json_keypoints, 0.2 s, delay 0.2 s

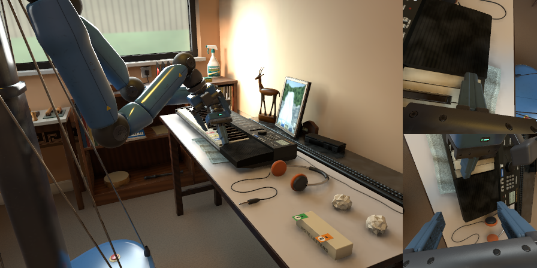R 517 -44 181, 46 -1 -89, 89 0 46, 94. L 579 18 61, 0 -63 -78, -100 0 0, 0. Base. Camera 160 -921 462, 30 89 -33, 94 -34 -5
{"right": {"points": [462.2, -43.5, 287.8, 466.6, -44.4, 155.1, 567.9, -44.1, 207.4]}, "left": {"points": [579.6, 94.0, 154.4, 569.1, 18.4, 61.4, 589.1, 18.3, 61.3]}, "base": [0.0, 0.0, 0.000]}

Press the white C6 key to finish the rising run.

{"right": {"points": [461.9, -43.0, 287.9, 466.3, -43.9, 155.1, 567.6, -43.6, 207.4]}, "left": {"points": [579.5, 94.8, 169.0, 569.3, 19.1, 75.9, 589.3, 19.0, 75.9]}, "base": [0.0, 0.1, 0.000]}
